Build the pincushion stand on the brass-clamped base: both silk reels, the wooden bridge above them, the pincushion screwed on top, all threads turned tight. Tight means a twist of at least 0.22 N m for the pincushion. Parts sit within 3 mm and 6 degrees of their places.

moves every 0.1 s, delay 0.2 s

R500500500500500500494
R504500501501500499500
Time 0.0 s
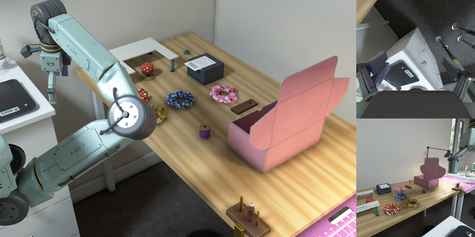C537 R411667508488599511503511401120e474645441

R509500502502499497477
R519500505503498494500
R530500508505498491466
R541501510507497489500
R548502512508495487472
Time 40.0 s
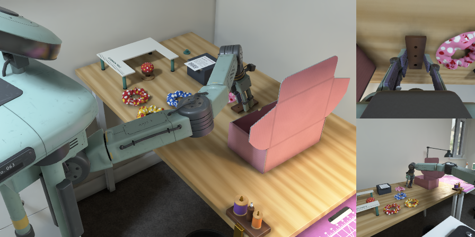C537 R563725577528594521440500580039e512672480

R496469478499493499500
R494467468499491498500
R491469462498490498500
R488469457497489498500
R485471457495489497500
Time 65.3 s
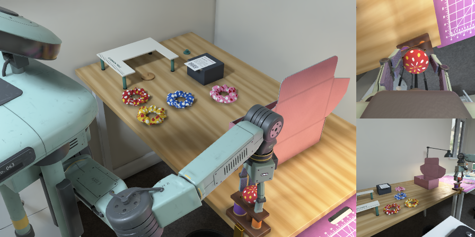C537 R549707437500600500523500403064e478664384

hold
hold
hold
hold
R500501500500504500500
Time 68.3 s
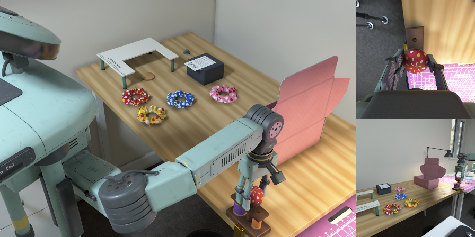C537 R549708437500600500597500524053e476655386

R500501500500552500512
R500501500500532500500
R500500499500513500500
hold
hold
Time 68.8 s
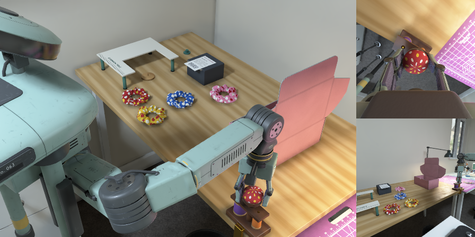C537 R549708437500600500589500455062e475654386

hold
R500500501500477500500
R500500501500454500500
R500500500500446500500
R500500500500445500500e505518496
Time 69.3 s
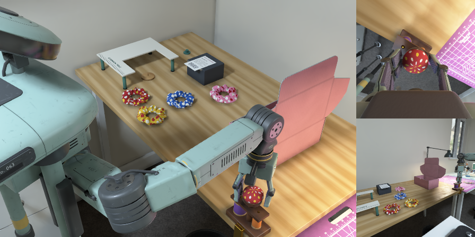C537 R549708437500600500597500477065e476656385

R500500500500445500500
R500501500500444500500
R500500500500444500500
R500500500500444500500e501503500
R500500500500445500500e499498500
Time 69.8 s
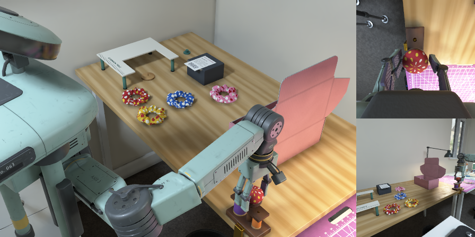C537 R549708437500600500570500571065e478664384

R500500500500445500500
R500500500500444500500e500500500
R500501500500444500500e498495500
R500500500500445500500
R500500500500445500500e501505499
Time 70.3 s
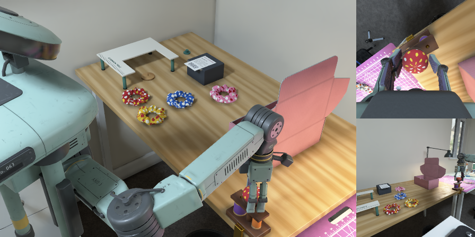C537 R549708437500600500475500597065e478664384

R500500500500445500500e499498500
R500499500500445500500
R500500500500445500500e500501500
R500501500500445500500e498496500
R500500500500445500500
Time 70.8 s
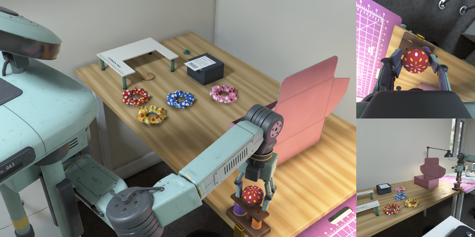C537 R549708437500600500404500528065e479665384

R500499500500444500500
R500501500500444500500e499498500
R500500500500444500500e497494500
R500499499500445500500
R500500500500444500500e499498500
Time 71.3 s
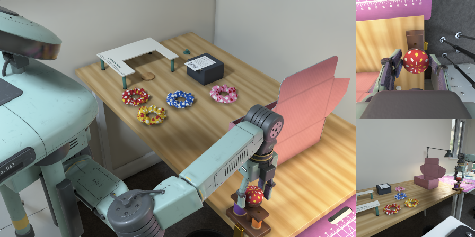C537 R549708437500600500426500432065e478664384

R500501500500445500500e498495500
R500500500500448500500
R500500500500468500500
hold
hold
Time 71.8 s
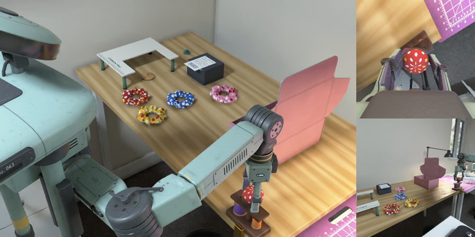C537 R549708437500600500517500401065e479665384

R500500500500500500482
hold
hold
hold
hold
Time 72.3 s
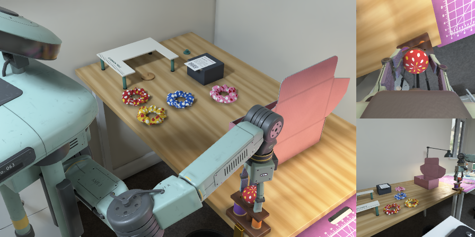C537 R549708437500600500519500402057e479665384

hold
R500500500500504500500
R500500500500523500500
R500500500500544500500
R500500500500554500500
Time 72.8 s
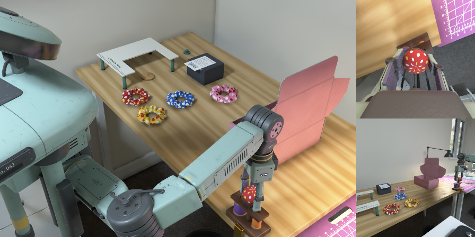C537 R549708437500600500512500401053e478665384

R500500500500555500500
R500500500500555500500
R500500500500556500500e495484503
R500500500500555500500
R500500501500556500500e497491502
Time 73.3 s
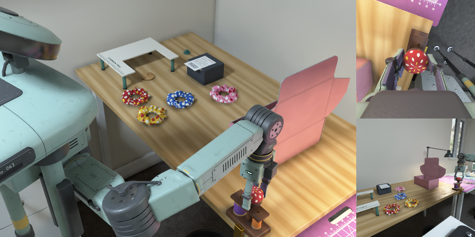C537 R549708437500600500423500436053e476657385

R500500501500556500500e500498501
R500500500500557500500e500498501
R500500500500556500500e501502500
R500500500500555500500
R501500500500556500500e501499501
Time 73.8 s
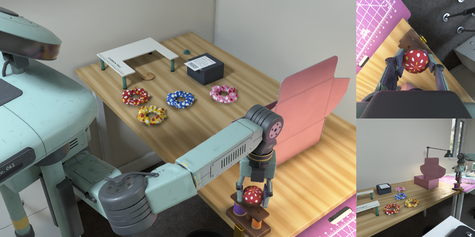C537 R549708437500600500406500533053e475655385

R501500500500556500500e502502500
R501500500500556500500e501501500
R501500500500557500500e501502500
R501500500500555500500
R501500500500556500500e501503499
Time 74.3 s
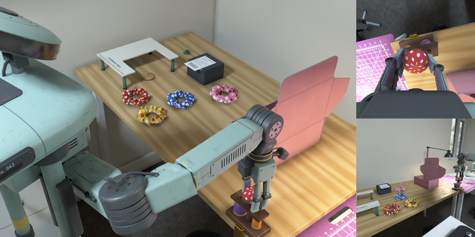C537 R549708437500600500481500598053e475655386

R501500500500557500500e501503499
R500500500500556500500e500498501
R500500500500556500500e500501500
R500500500500556500500
R500500500500556500500e501503499
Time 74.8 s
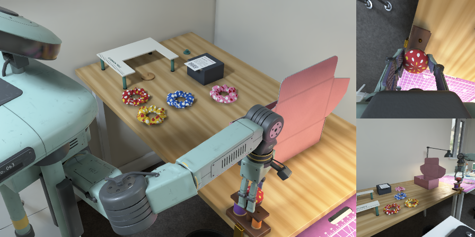C537 R549708437500600500575500566053e476655386

R500500500500556500500
R500500500500555500500e500502499
R500500500500553500512e501505499
R500500500500532500500
R500500500500511500500
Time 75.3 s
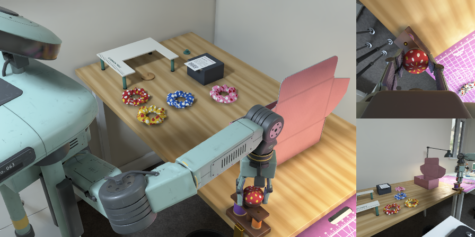C537 R549708437500600500595500469053e476656386

R500500500500502500500
hold
hold
R500500500500478500500
R500500500500457500500
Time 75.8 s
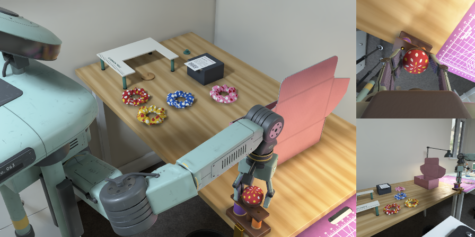C537 R549708437500600500587500451065e476656386

R500500500500450500500
R500500500500449500500
R500500500500449500500
R500500500500448500500
R500501500500448500500
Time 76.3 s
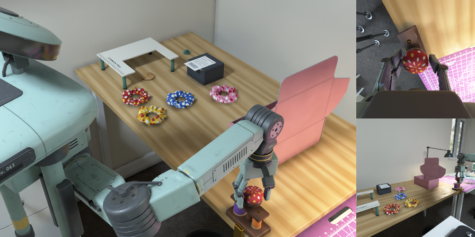C537 R549708437500600500593500537065e478662384

R500500500500448500500e500500500
R500500500500448500500
R500500500500448500500
R500501500500448500500e499498500
R500500500500448500500
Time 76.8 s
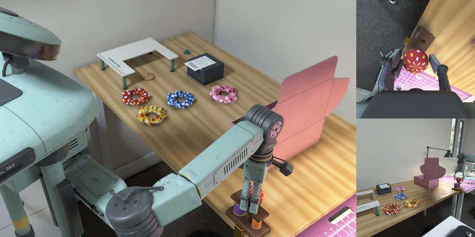C537 R549708437500600500523500597065e479665384

R500499500500448500500e501502500
R500500500500447500500e501504499
R500500500500448500500e498495500
R500500500500449500500
R500500500500449500500
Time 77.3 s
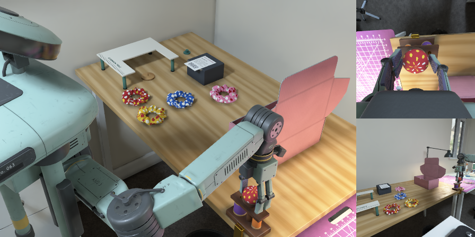C537 R549708437500600500432500574065e478664384

R500501500500447500500e499497500
R500500500500447500500
R500499500500449500500
R500500500500449500500e499499500
R500500500500449500500e497491501
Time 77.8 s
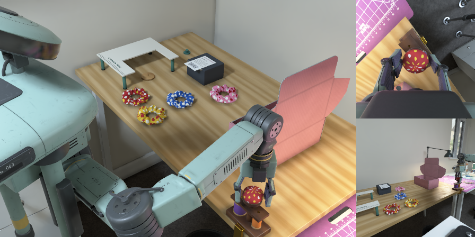C537 R549708437500600500401500486065e479666384

R500500500500448500500
R500500500500448500500e501505499
R500501500500448500500e499497500
R500500500500448500500
R500499500500448500500
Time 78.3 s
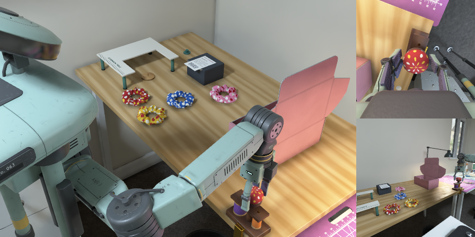C537 R549708437500600500464500407065e478664384

R500500500500452500500
R500500500500469500500
hold
hold
R500500500500500500482
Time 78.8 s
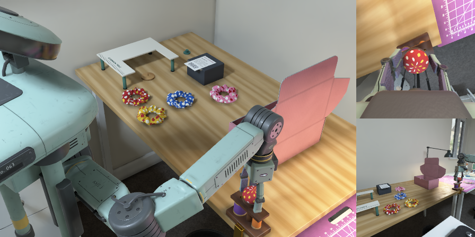C537 R549708437500600500519500402065e479668384

hold
hold
hold
hold
hold
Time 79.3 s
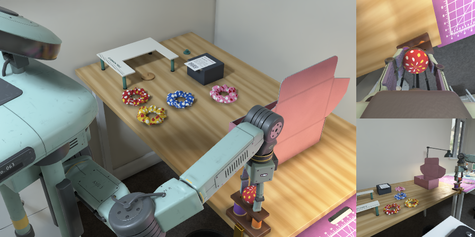C537 R549708437500600500519500402053e479668384

R500500500500504500500
R500500500500523500500
R500500500500544500500e496487501
R500500500500554500500
R500500500500555500500
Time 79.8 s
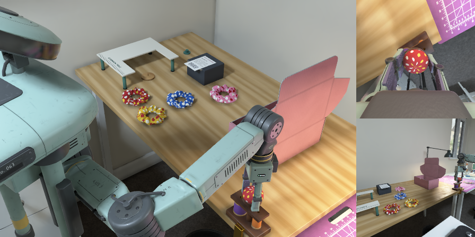C537 R549708437500600500486500401053e478665384

R500500500500556500500
R500500500500555500500
R500500500500556500500
R500500500500556500500
R500500500500557500500e498491503
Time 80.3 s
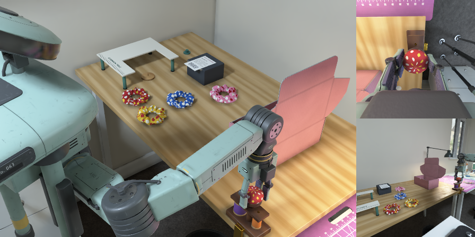C537 R549708437500600500408500461053e476658385

R500500500500556500500e500496502
R500500500500556500500
R500500500500555501500e502501501
R500500500500556501500
R500500500500556500500e502502500
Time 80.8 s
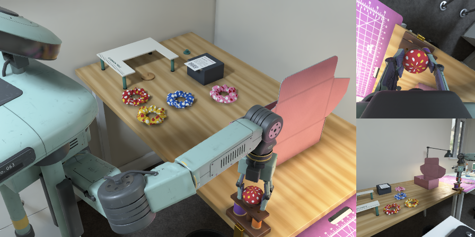C537 R549708437500600500420500560053e475655386

R500500500500555500500e502504499
R500500500500555500500e501501500
R500500500500556500500e501503500
R501500500500556500500
R501500500500556500500e500499500
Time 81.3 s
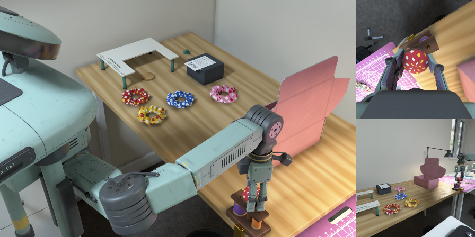C537 R549708437500600500512500599053e476656386

R500500500500557500500e500501499
R500500500500556500500e499499500
R500500500500555500500e500503499
R500500500500555500500
R500500500500556500500e499499500
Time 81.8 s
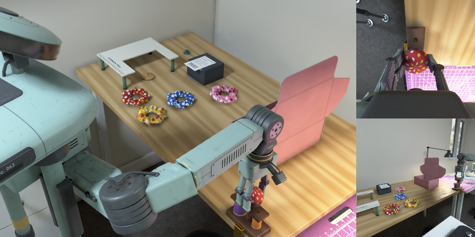C537 R549708437500600500591500540053e476655386

R500500500500556500500e500502499
R500500500500553500511
R500500500500532500500
R500500500500513500500
hold
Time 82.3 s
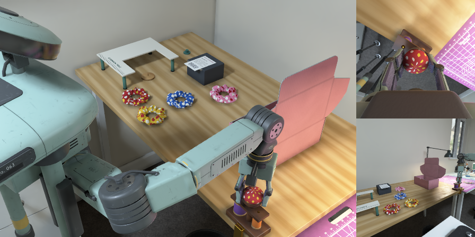C537 R549708437500600500588500453058e475653386

hold
hold
R500500500500476500500
R500500500500453500500
R500501500500445500500
R500501500500445500500
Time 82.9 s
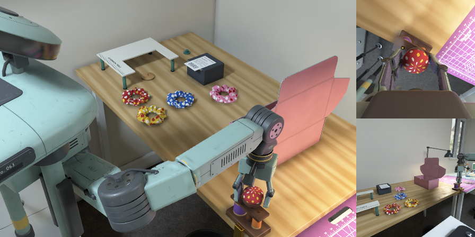C537 R549708437500600500596500473064e476656385

R500500500500445500500
R500500500500445500500e505517497
R500500500500444500500
R500500500500445500500
R500500500500443500500e499498500
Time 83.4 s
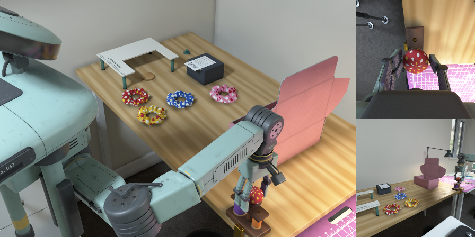C537 R549708437500600500573500568064e478664384

R500500500500444500500
R500500500500444500500
R500500500500443500500e499498500
R500500500500444500500
R500500500500444500500e501502500
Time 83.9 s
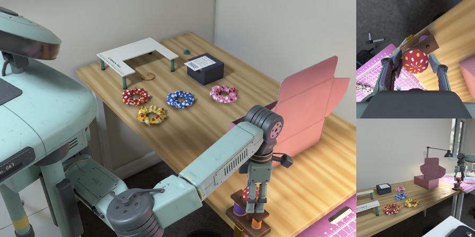C537 R549708437500600500477500597064e478665384

R501501500500446500500e498496500
R500500500500445500500
R499499500500444500500e502505500
R500500500500444500500e500500500
R500500500500444500500e498495500
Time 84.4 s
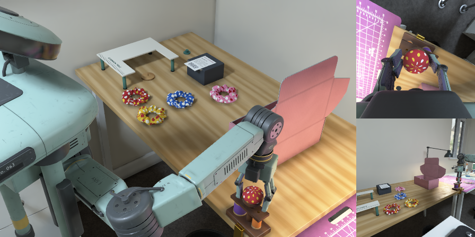C537 R549708437500600500405500530064e479665384

R500500500500444500500
R500500500500444500500e500500500
R500500500500444500500e499495501
R500500500500444500500
R500500500500448500500
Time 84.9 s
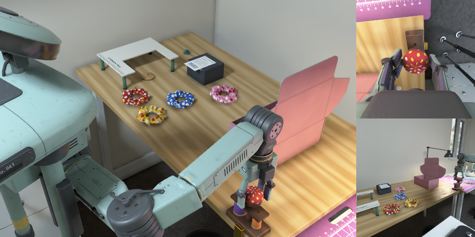C537 R549708437500600500433500426064e478664384

R501500500500467500500
R500500500500487500500
hold
R500500500500500500483
R500500500
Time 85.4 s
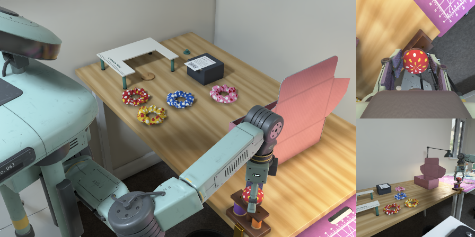C537 R549708437500600500477500403064e479667384

hold
hold
hold
hold
R500500500500504500500
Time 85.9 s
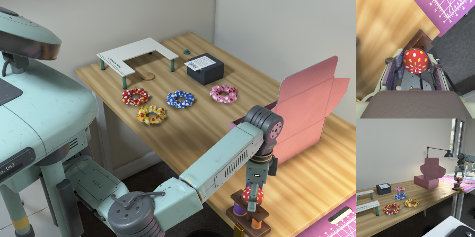C537 R549708437500600500477500403053e479667384

R500500500500523500500
R500500500500544500500
R500500500500554500500
R500500500500556500500e495484502
R500500501500555500500
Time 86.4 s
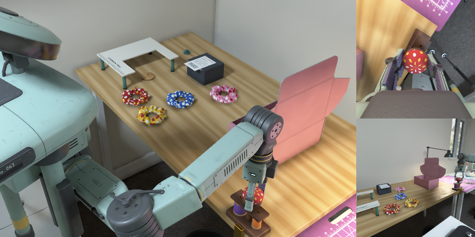C537 R549708437500600500438500422053e478664384

R500500501500556500500
R500500500500557500500
R500500500500556500500
R500500500500556500500e500496502
R501500501500555500500
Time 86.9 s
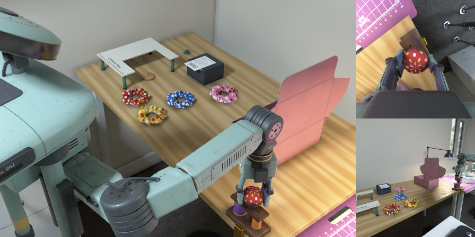C537 R549708437500600500403500525053e475655385

R501500501500556500500e500496502
R501500500500555500500e502502500
R501500500500556500500
R501500500500556500500e502503500
R501500500500557500500
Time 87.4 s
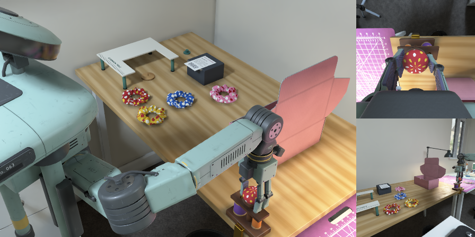C537 R549708437500600500461500592053e475654386

R501500500500556500500e502503500
R501500500500556500500e501504499
R501500500500555500500
R500500500500556500500e500500500
R500500500500556500500e500502499
